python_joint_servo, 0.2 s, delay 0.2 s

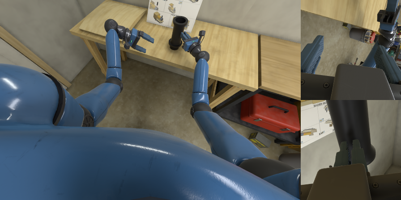R joints -8 36 71 63 -34 122, 810 -4 936, 79 61 0, -61 79 0, 9. L joints 18 40 82 64 -106 17, 660 198 924, 25 -83 -51, -4 -53 85, 94. Torso joints 487. Base. Camera 89 17 1391, 40 12 -91, 28 -96 0
right.servo_j([-0.136, 0.631, 1.237, 1.092, -0.591, 2.128])
right.gripper.move(0.009)
left.servo_j([0.307, 0.703, 1.434, 1.117, -1.857, 0.305])
left.gripper.move(0.094)
torso.move(0.487)
base.move(0.000, 0.000, 0.000)

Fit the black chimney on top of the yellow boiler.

right.servo_j([-0.138, 0.613, 1.209, 1.160, -0.578, 2.048])
right.gripper.move(0.078)
